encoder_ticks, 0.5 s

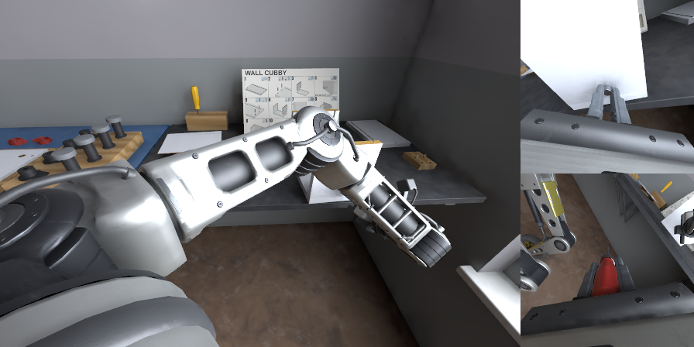R joints 14 73 -53 109 143 -47 20, 300 -173 758, 2 93 -38, 63 28 72, 27. L joints 91 1 -133 70 51 -105 -76, 572 201 845, 47 85 -24, 66 -52 -54, 12. Torso joints 324. Base. Head 46 35. Camera 102 62 1214, 57 58 -58, 71 -70 0
2209,2878,1445,3288,3680,1512,2280,27,3088,2064,534,2848,2627,858,1181,12,324,0,0,2048,2566,2450

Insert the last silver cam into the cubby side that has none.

2209,2878,1445,3288,3680,1512,2281,17,3089,2068,533,2849,2626,860,1181,0,324,0,0,2048,2565,2450
